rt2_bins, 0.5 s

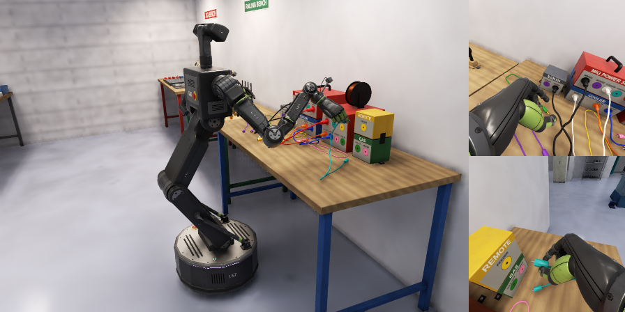R 530 -481 1028, 61 -3 -79, -6 -100 -1, 4, tips 16 33 124, 16 59 125, 7 45 62, -10 44 55, -22 42 51. L 461 352 1022, 42 -66 -62, -85 -53 -1, 19, tips 14 -23 124, 15 -70 125, 6 -44 74, -10 -40 66, -21 -39 60. Base. Camera -588 -1725 1457, 37 86 -34, 91 -41 -5

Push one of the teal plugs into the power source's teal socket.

0 128 128 128 128 128 128 255 128 128 128 128 128 128 128 128 128 128 128 128 128 128 128 128 128 128 128 128 128 204 128 128 128 128 128 128 128 128 128 128 128 128 128 128 128 107 228 156
